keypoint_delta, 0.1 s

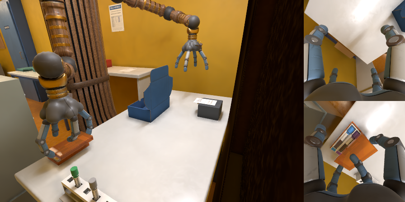R -317 336 477, 1 100 -1, 85 -1 -52, 89, tips 0 -115 178, 73 0 180, 0 -7 165, -73 0 180. L 270 175 1093, 0 100 0, -52 0 -85, 195, tips 0 110 179, 110 0 179, 0 -110 179, -110 0 179. Base. Camera 401, -1 36 93, 100 4 0

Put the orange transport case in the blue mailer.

R485502513502504495509494489t500500500i484500499m500500499r516500499 L500500500500500499500500499 B500500500
